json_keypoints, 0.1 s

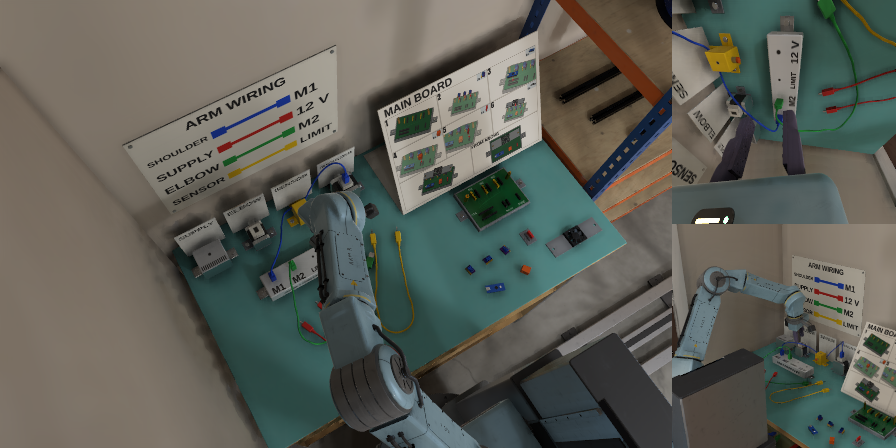R 89 -563 176, 5 -16 -99, -22 96 -16, 34. Base. Camera 267 -184 1306, -18 -33 -93, -87 50 -1
{"arm": {"points": [83.0, -544.0, 294.4, 94.4, -589.0, 180.5, 82.7, -536.7, 171.6]}, "base": [0.0, 0.0, 0.000]}

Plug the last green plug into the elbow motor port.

{"arm": {"points": [81.4, -505.1, 281.2, 80.4, -566.5, 174.2, 56.0, -516.3, 160.9]}, "base": [-0.2, 0.0, 0.000]}
